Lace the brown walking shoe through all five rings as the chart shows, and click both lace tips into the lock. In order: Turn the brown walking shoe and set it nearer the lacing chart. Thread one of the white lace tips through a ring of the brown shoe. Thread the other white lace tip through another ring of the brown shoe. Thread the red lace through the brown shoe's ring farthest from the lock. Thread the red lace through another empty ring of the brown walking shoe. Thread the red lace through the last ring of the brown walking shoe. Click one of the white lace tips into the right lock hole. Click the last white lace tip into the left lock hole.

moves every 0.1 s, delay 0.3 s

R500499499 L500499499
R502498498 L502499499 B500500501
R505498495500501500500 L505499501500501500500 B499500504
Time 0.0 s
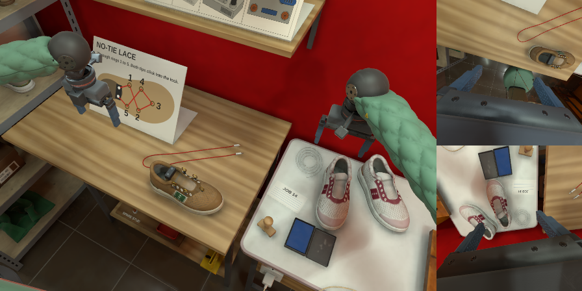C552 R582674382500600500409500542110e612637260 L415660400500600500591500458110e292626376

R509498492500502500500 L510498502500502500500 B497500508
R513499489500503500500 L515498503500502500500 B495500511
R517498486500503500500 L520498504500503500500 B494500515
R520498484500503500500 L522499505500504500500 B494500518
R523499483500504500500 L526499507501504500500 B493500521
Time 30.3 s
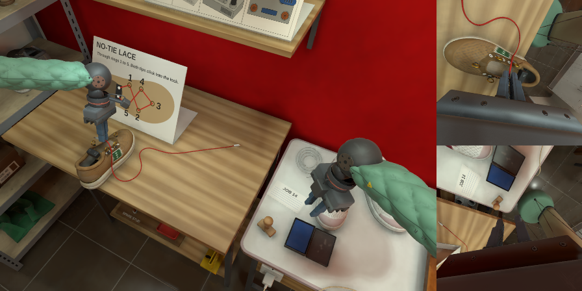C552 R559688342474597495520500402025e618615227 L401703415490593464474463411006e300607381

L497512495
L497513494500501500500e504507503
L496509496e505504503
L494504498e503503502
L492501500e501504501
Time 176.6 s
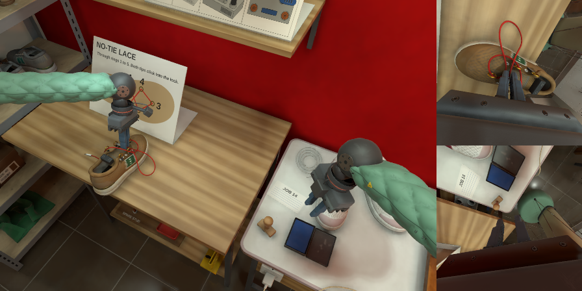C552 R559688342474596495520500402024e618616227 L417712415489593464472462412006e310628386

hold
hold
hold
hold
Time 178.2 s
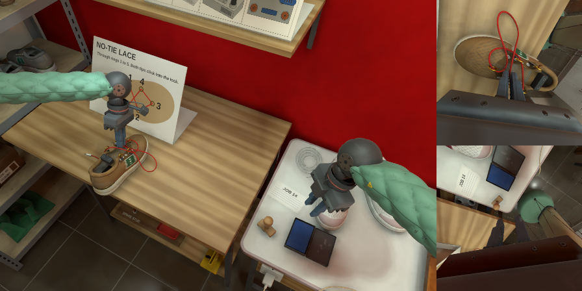C552 R559688342474596495520500402024e618616227 L413712416489593464472462412006e307628385

hold
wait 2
L498499500
hold
hold
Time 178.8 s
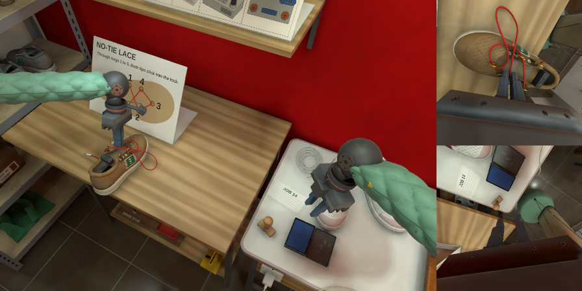C552 R559688342474596495520500402024e618616227 L412712416489593464472462412006e306628385

L499500499
hold
L499499499
hold
L499498499500499500517
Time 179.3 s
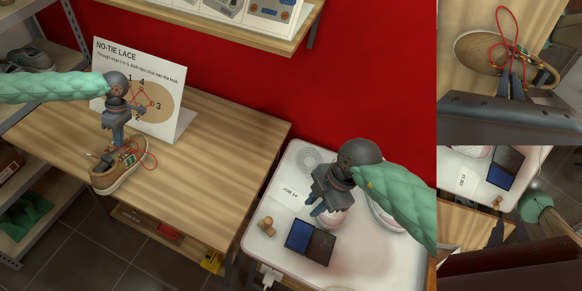C552 R559688342474596495520500402024e618616227 L411712416489593464472462412006e306628385

hold
hold
hold
L499497501
L498492502
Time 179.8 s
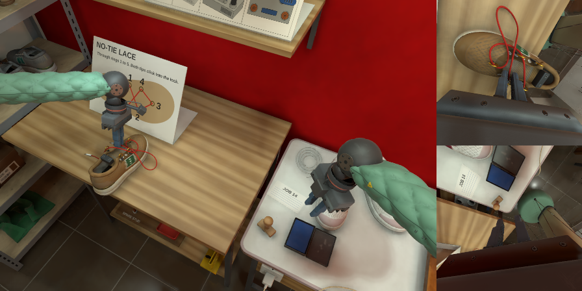C552 R559688342474596495520500402024e618616227 L411712416489593464473462411020e306628385

L495490504
L489492506
L485495506
L485498505e498499499
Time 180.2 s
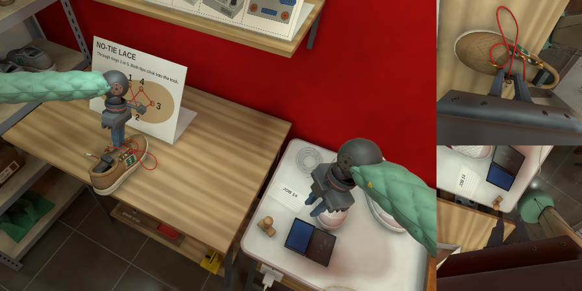C552 R559688342474596495520500402024e618616227 L411711417489593464473462411023e306628385

L490499502e500499500
Le504501502
hold
hold
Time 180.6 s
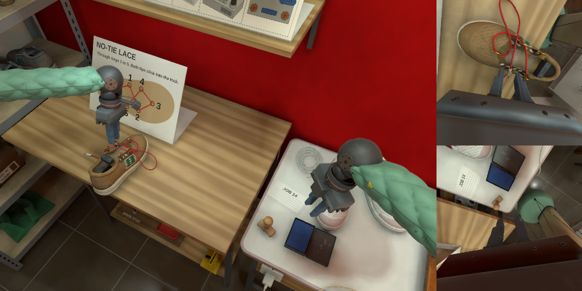C552 R559688342474596495520500402024e618615227 L407709419489593464473462411023e303627383

hold
hold
L498499499
hold
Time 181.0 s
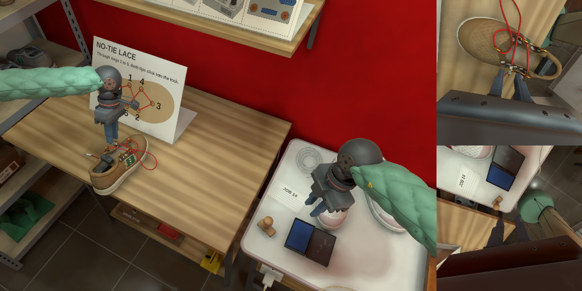C552 R559688342474596495520500402024e618615227 L406709420489593464473462411023e302626383

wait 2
L498500499507501498500
L497502498514502495500
L496504497519503493500
L496505497520503493500
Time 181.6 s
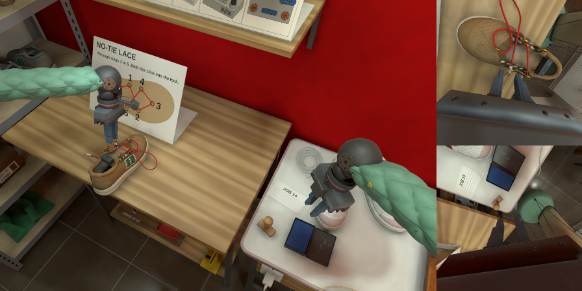C552 R559688342474596495520500402024e618615227 L406709419489593464473462411023e302626383

L497506497514502495500e489502493
L498508498508501497500e497501498
L500506499e504504502
Le503502502
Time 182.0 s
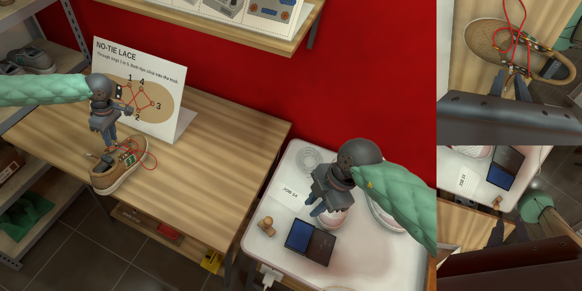C552 R559688341474596495520500402024e618615227 L405711419496599487468486406023e294626378

hold
hold
hold
hold
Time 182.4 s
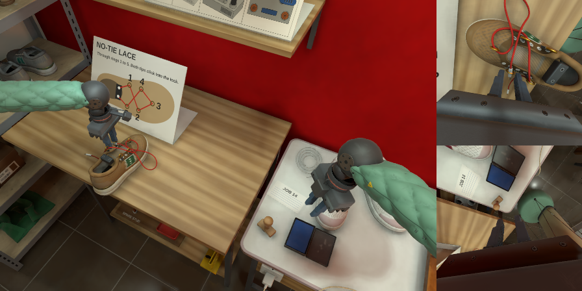C552 R559688342474596495520500402024e618615227 L405714419498600494467493406023e292626377

L498498499500498500500
L498498499500496500497
hold
hold
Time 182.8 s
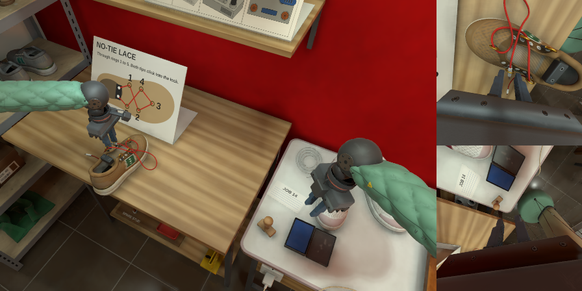C552 R559688342474596495520500402024e618616227 L404714418498600494467493406023e291626377

L499499499500500500497
hold
L499499499500500500497
hold
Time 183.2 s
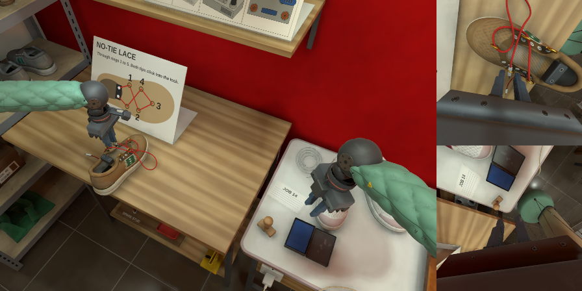C552 R559688342474596495520500402024e618616227 L404713418498600494470493405020e291626376

L499499500500500500497
hold
L499498499500500500497
hold
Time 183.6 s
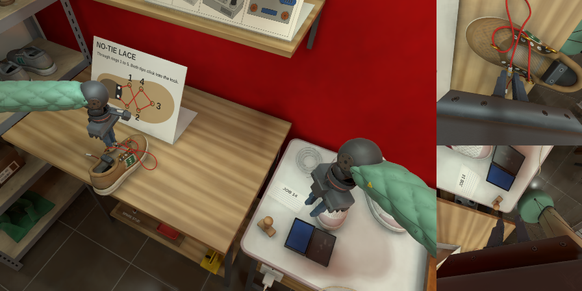C552 R559688342474596495520500402024e618616227 L404713418498600493470493405014e291626376

L499499499500500500497
hold
hold
L499499499500500500507
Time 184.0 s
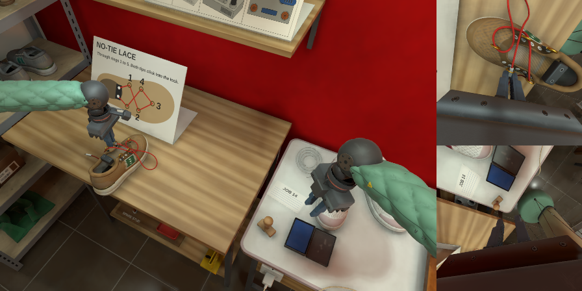C552 R559688342474596495520500402024e618616227 L404713418498600493470493405006e291626377

hold
hold
hold
hold
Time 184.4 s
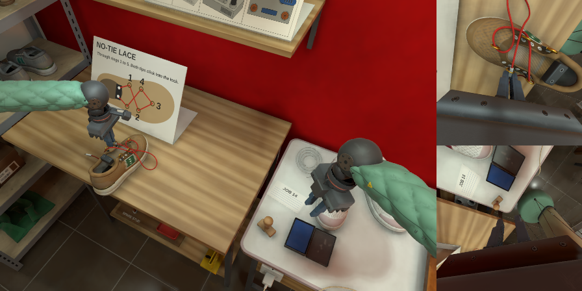C552 R559688342474596495520500402024e618616227 L404713418498600493470493405005e291626377

L498498500
hold
L496499501
L493500501
L488501503
L484502504
L482503504
